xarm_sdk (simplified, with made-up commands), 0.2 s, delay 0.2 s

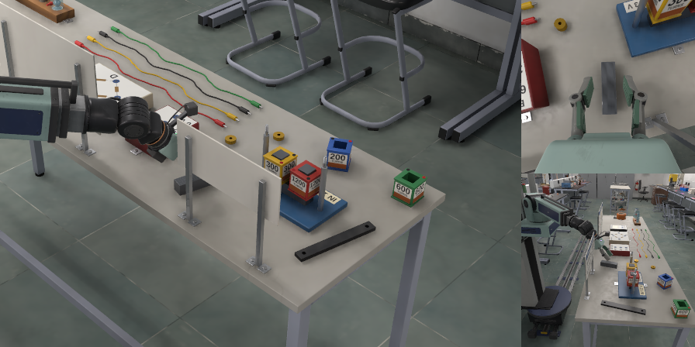R 588 -304 74, 65 -16 -74, -24 -97 0, 50. Base. Camera -550 -1511 1260, 60 53 -59, 68 -73 4
arm.set_servo_cartesian([587.7, -304.4, 74.4, -179.8, -42.3, -14.1])
arm.set_gripper_position(441)
base.move(0.0, 0.0, 0.0)

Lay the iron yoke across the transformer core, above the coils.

arm.set_servo_cartesian([588.1, -304.8, 65.4, -179.9, -42.2, -14.0])
